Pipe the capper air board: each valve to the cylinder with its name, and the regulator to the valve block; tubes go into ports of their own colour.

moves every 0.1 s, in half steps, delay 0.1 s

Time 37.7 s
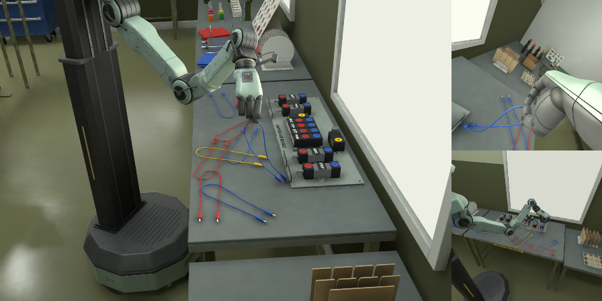C531 R515668572500599489501489401000t523547629i525563631m508554576r486552567e457672650

R461572569500496509500i502488493
R459570570500496509500t501512493
R460570572500498509500
R462568571503498510500
R462568571505498513500i499489492
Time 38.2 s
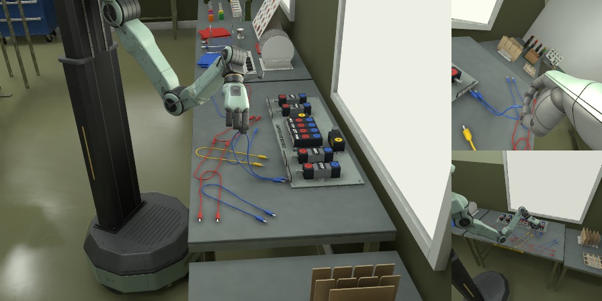C531 R505685590494599487505487401000t525547629i528562632m508554576r486552567e446686663

R461568569505498513500
R461570569505498513500
R463570568507498514500t500510494i501490493
R463568568507498514500t500509495i501491494
R463568568507500514500t501510494i502490493
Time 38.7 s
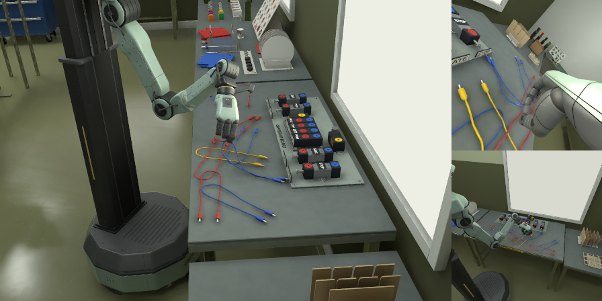C531 R494704609483598490508492401000t523547629i526562631m508554576r486552567e432697677

R466568565509500513500t500507496i501493495
R471556553508500512500t500506497i501494496
R478542540507500510500
R487528527i501494496
R492516515
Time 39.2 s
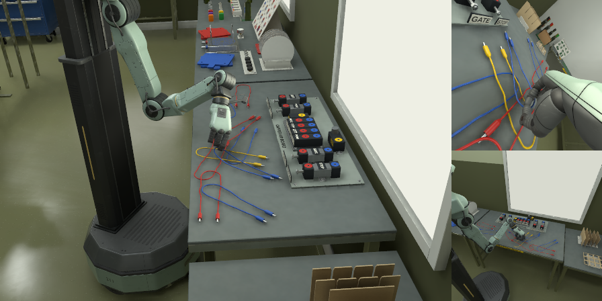C531 R485720626472596496509499400000t523547629i526563631m508554576r486552567e421701685

R495508507501500502500
hold
hold
hold
hold
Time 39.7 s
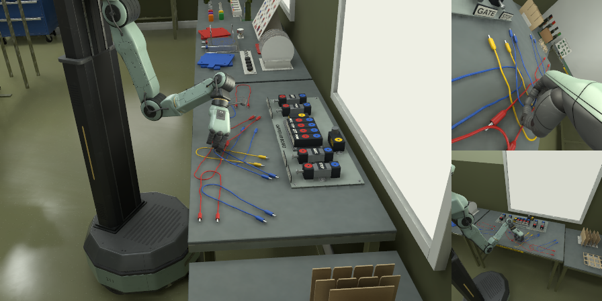C531 R483723628470595497510500400000t523547629i525563631m508554576r486552567e420702686

hold
Rt500502498i500498498m500500502r500499503
Rt500495499i499507499m500499508r500497508
Rt500490499i499513499m500500509r500499508
Rt500490500i499513500m500499510r500497508
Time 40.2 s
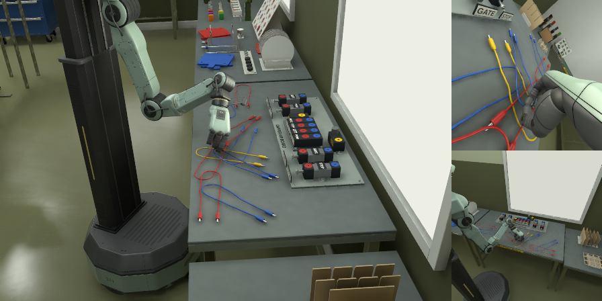C531 R484723628470595497509500400000t522546628i525564631m508553579r487550571e420702686

Ri499507500r500499506
Rm500500504
hold
R500498500
R500488500
